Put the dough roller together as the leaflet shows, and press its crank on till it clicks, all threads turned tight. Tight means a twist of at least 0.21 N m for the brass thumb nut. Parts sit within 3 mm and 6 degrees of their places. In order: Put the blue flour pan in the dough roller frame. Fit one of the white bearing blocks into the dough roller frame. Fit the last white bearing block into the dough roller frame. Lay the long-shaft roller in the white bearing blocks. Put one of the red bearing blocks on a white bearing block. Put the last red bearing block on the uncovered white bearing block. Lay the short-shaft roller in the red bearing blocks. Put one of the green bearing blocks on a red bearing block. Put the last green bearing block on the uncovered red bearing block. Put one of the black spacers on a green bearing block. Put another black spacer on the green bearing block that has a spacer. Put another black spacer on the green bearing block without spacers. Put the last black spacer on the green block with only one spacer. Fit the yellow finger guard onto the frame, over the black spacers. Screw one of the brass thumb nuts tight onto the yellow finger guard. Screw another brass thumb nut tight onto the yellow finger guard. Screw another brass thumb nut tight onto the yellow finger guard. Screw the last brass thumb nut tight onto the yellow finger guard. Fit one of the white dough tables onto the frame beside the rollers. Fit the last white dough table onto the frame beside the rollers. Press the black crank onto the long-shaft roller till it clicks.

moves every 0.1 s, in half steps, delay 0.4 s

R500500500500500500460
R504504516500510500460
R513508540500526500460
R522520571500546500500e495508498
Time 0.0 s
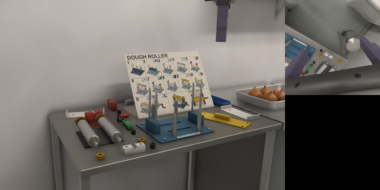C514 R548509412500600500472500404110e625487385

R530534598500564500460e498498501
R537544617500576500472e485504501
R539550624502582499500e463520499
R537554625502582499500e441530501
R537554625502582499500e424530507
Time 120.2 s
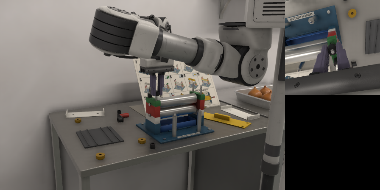C514 R513561485500600500411500454017e486503400

R498514501
R498526501
R501522502
hold
hold
hold
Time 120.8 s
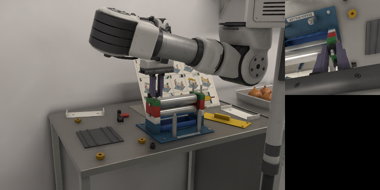C514 R513562485500600500411500454017e486503400

R499500498500500500521
hold
hold
hold
hold
hold
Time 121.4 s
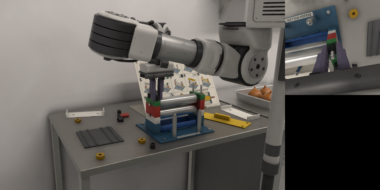C514 R513565486500600500411500454017e485505400

R499482503
R498450505
R487434522
R469438550e493470543
R451464580e483478570
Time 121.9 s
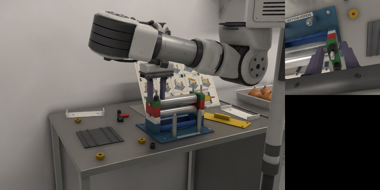C514 R513565485500600500411500454038e485505400

R436496605e476494592
R427524614e476510603
R428542616e479522604
R429556614e483534604
R430566611e488540600
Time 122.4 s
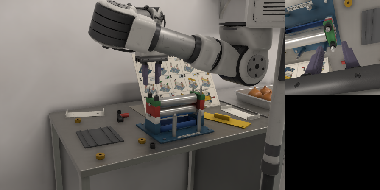C514 R507552495500600500411500454038e484499408

R433574608e494546600
R436580603e501546596
R441584594
R449584581
R462578559
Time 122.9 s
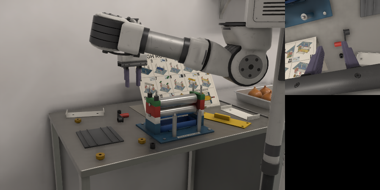C514 R488563524501600499411500454038e479505435

R477564536501500502500
R489542517
hold
hold
hold
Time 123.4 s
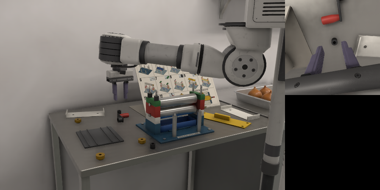C514 R474583547501600499411500454038e481518457

R500526500e500508500
R500548500e499516503
R500552500
R500540500
R500524500
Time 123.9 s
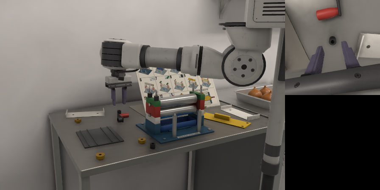C514 R473588549500600500411500454038e481521460

R500508500
hold
hold
R500500500500500500462
hold
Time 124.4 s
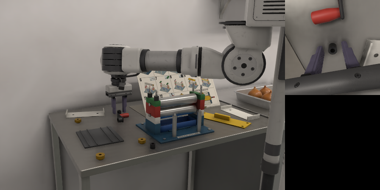C514 R473599549500600500411500454038e481526461

hold
hold
hold
hold
R500494500
R499468498
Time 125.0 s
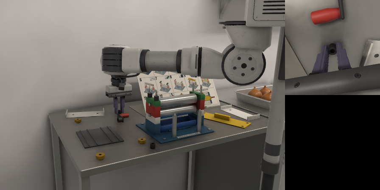C514 R473599549500600500411500454017e481526461

R501434491e495464487
R508406469e492442467
R521392447
R543396431
R564406425e494444426
R587422430e499448434
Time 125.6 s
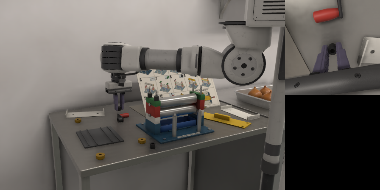C514 R473592548500600500411500454016e481523459

R604434436e504456452
R617446446e505464468
R623454457e508460482
R630462465e510464503
R635466472e512468521
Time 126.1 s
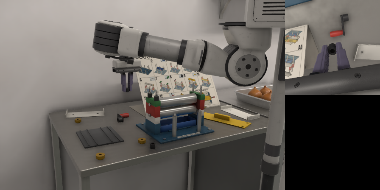C514 R486567532499600500411499454016e479507442

R636472482e515468539
R636478488e516472556
R628484493e509502571
R612488497e511510575
R584496501e513502559
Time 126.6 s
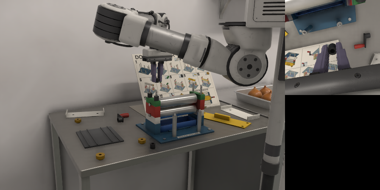C514 R518555521499600500411499454016e481497439

R556502501e515492539
R528502500
R509500501
hold
hold
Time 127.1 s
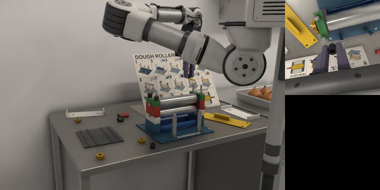C514 R548551520499600500411499454016e485495456

R500510500
R500518500
R500522500
R500520500
R500522500
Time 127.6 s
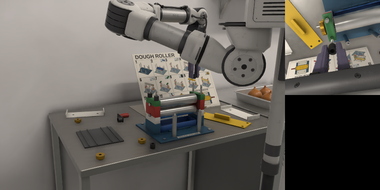C514 R551551520500600500411500454016e486494458

R500522500
R500524500
R500522500
R500514500
R500506500
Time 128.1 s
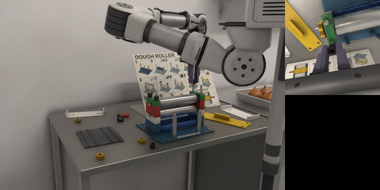C514 R551557520500600500411500454016e485496459

hold
hold
R500514500
R500528500
R500524500
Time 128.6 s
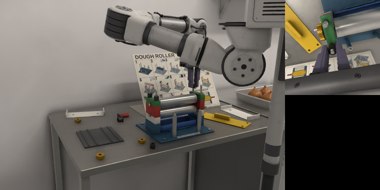C514 R552561520500600500411500454016e485499460

hold
hold
R500500500499500498522
hold
hold
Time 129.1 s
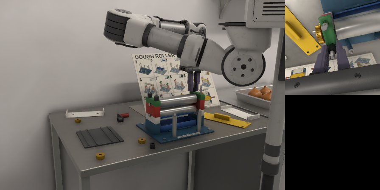C514 R552565520500600500411500454016e485501460

hold
hold
hold
R500496500
R500470500501500502500e504478494
R497442499e507466489
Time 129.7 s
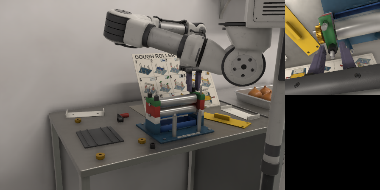C514 R552565520501600499411500454036e484501460

R492430490500496500500e504468477
R485438476499492498500e496478461
R464460447498480494500e484492421
R442484417497470491500
R428508397495462491500
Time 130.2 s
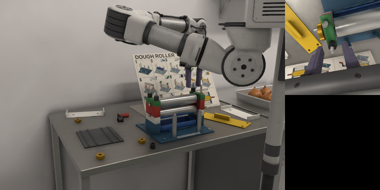C514 R551559520500600500411500454038e485497459

R423524390493460492500
R426536391492460490500e504544332
R426546393492460490500e522546334
R427556395491460493500
R428564398491462493500
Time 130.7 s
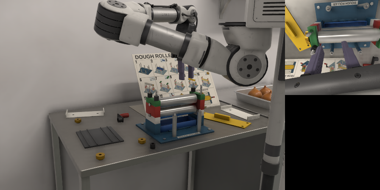C514 R540551504505600498423503437038e481498434

R433574405491466493500
R440582413492470495500
R453588430492474496500e551540424
R464586447493482498500
R478572470496490500500
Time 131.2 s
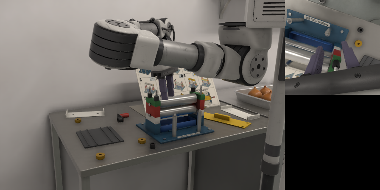C514 R521563476515599496451504413038e487511392

R489552487497496499500
R497528497500498500500
hold
hold
hold
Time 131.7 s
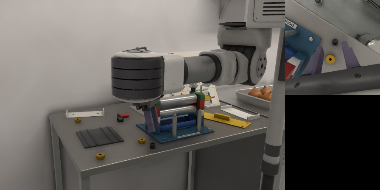C514 R510584459520598494469500405038e499523373

R500524500
R500546500
R500550500
R500540500
R500522500
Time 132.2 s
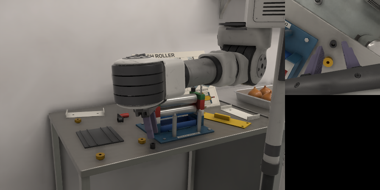C514 R510588459520598494470500405038e499525373

R500508500
hold
hold
R500500500500500500462
hold
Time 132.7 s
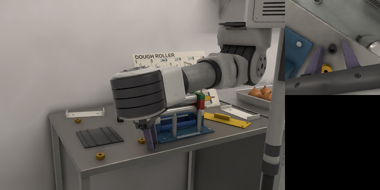C514 R510598459520598494470500405038e499530373

hold
hold
hold
hold
R500494500
R500468500
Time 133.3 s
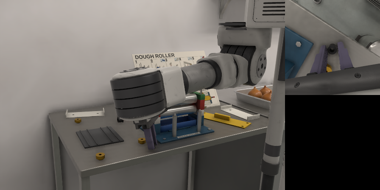C514 R510598459520598494470500405017e499530373

R500438500e500462496
R509410507500504500500e494446507
R520396520500510500500
R541394542500518500500
R560402563500528500500
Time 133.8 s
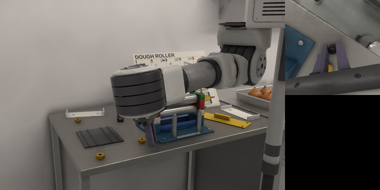C514 R510594459520598494470500405016e499529373

R576416579500536500500
R583428587500540500500e435442641
R589440591500542500500
R592448594500542500500
R595456597502544499500
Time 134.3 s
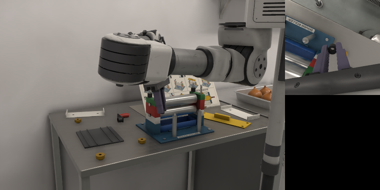C514 R519568469518598491455500411016e492515383

R594462598501542497500
R586472588499540498500
R574482575499534498500e525478638
R555494556499524498500e523488598
R535502538499516498500e517496562
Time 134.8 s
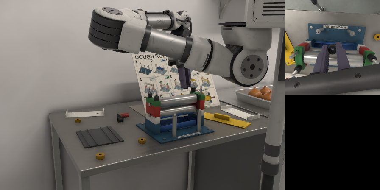C514 R542554493512598485425499434016e480502426

R517504517
hold
R500500500
hold
R500502500
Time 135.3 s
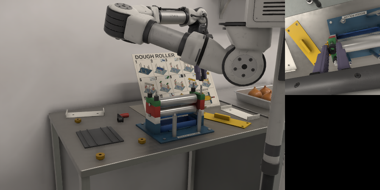C514 R557551508510598481411500454016e485497458

R500510500
R500516500
R500520500
R500522500
R500522500
R500522500
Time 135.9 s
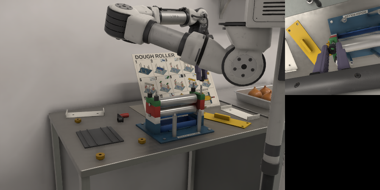C514 R557552508510598481411500453016e485497459

R500524500
R500522500
R500514500
hold
hold
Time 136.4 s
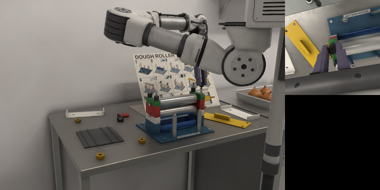C514 R557557508510598481412500453016e485500460

hold
R500516500
R500528500
R500522500
R498508501
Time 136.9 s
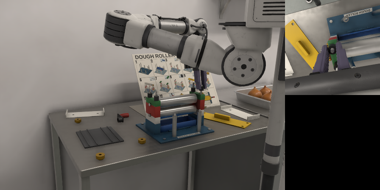C514 R558560508510598481411500453016e484502460

hold
hold
R502500499500500500540
R502500499500500500540
R500500500500500500540
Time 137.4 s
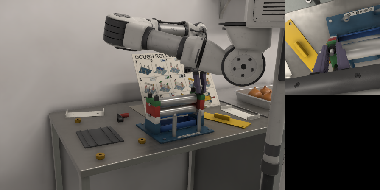C514 R557564508510598481411500453016e484504461

R500500500500500500540
R500500500500500500540
R500500500500500500540
R500500500500500500540
R500500500500500500540
R500500500500500500533
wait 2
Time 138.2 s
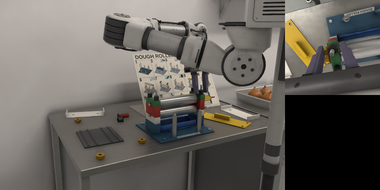C514 R557564508510598481411500453042e484504461

hold
hold
hold
R500494500
R501470502500502500500
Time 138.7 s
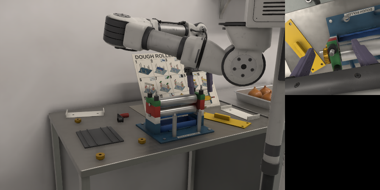C514 R557564508510598481411500453085e484504461

R507446506502508499500e510472503
R524436519503530501500
R543444531504556500500
R563468543504578500500
R572498550503588501500e561506614
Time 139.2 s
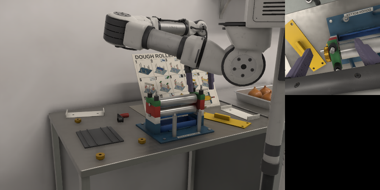C514 R558560509510598481411500454089e484503460

R575532553501592502500
R573560552499590503500
R563590543499578503500
R549608533498560501500e552554566
R531608521498538501500
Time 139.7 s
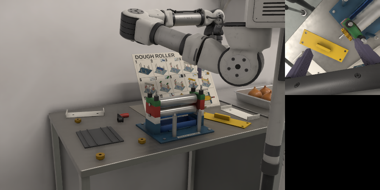C514 R571552519497598482401500513089e494499480

R517598511498522501500
R507576506500510500500
R501552504
R500526500
hold
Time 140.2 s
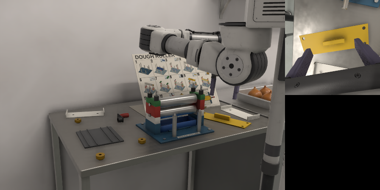C514 R584576528486598484423500564089e510512501

hold
hold
R500524500
R500550500500502500500e501520504
R503556501e504522505
R500544500
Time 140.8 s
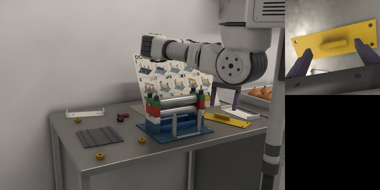C514 R585586528486598484425500566089e511519503

R500526500
hold
hold
hold
R500500500500500500460
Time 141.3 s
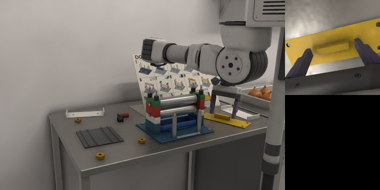C514 R585596528486598484425500567089e511523504

R500500500500500500460
R500500500500500500460
hold
R500500500500500500460
R500500500500500500460
R500500500500500500490
R500500500500500500490
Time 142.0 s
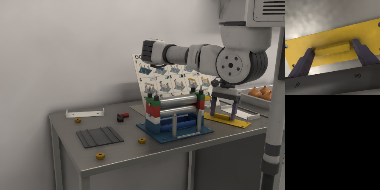C514 R585597528486598484425500567075e511524504

R500484500500500500490
R498454501
R492418503500498500500e490456491
R485392506500494500500e488442485
R472380510502488499500e480436473
R456382514502480499500e472440464
R439388514502472499500e463446452
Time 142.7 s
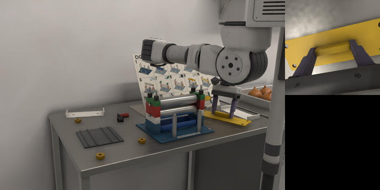C514 R585593528486598484425500566069e511522503

R424400513502464499500e454452440
R408416504502454499500e448460428
R395430494502444499500e443468414
R391448476502436499500e439476399
R391466453499430498500e438484384
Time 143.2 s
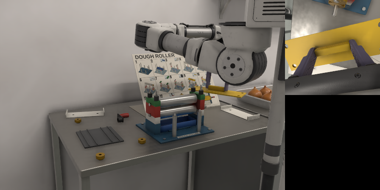C514 R576563531489598484417499555069e505507495

R400484432497430499500e443490374
R414498417496432500500e452496371
R434510413496442500500e466500378
R453514419496454500500
R471516434496466500500
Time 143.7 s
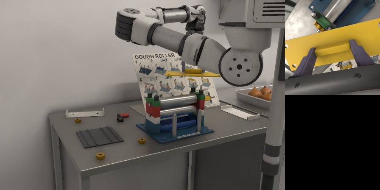C514 R549547527499598483400500506069e489499471

R483516453497478499500
R492514473498488501500
R498506488498496501500
hold
hold
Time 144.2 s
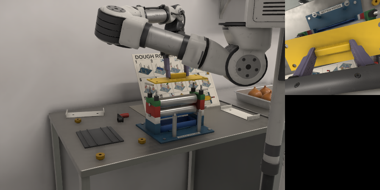C514 R533549506509598482409500458069e481500441

hold
R500508500
R500516500500502500500
R500518500
R500516500
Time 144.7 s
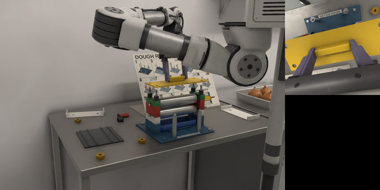C514 R532550502510598481411500454069e480501437

R500518500
R500520500
R500522500
R500520500
R500512500
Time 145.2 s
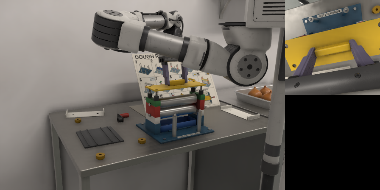C514 R532554502509598481411500455069e480503437

hold
hold
hold
R500500500500500500513
hold
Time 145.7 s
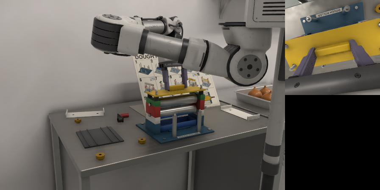C514 R532559502509598481411500455069e479505437

hold
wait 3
R498486501
R497462499e506474493
R480448486501492502500e508466469
R451450465500480504500e506478434
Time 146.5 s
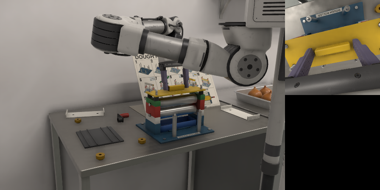C514 R532559502509598481411500455082e479505437

R422464444501466508500e508486395
R401478428504454511500e517492368
R395494417505440513500e530498355
R395510411504428516500e541504357
R409534414506418515500e551508366
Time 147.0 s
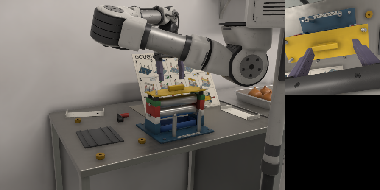C514 R526549498509598482416498446082e480500431

R429560422507408514500
R460590438509410514500
R494616460509420512500
R514624480507440506500
R519616493505462502500e500540489
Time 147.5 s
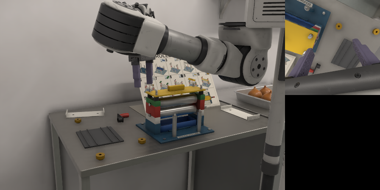C514 R500552476505600492464494407082e489500395

R515596499503480503500e494536496
R508568499
R504540500500498500500
R501518502
hold
